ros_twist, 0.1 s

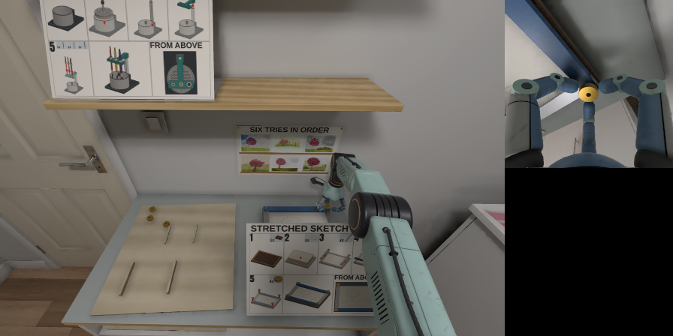R 684 -119 41, 0 0 -100, 41 -91 0, 32, tips 0 -24 132, 20 12 132, -21 12 132. Base. Camera 56 211 771, 78 1 -63, 1 -100 0

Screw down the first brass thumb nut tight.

twist: {linear: {x: 0.000, y: -0.001, z: 0.004}, angular: {x: 0.01, y: 0.00, z: 1.92}}
gripper: {position: 0.032}
thumb: {thumb_x: 0.000, thumb_y: 0.000, thumb_z: 0.000}
index: {index_x: 0.000, index_y: 0.000, index_z: 0.000}
middle: {middle_x: 0.000, middle_y: 0.000, middle_z: 0.000}
cmd_vel: {linear: {x: 0.000, y: 0.000}, angular: {z: 0.00}}
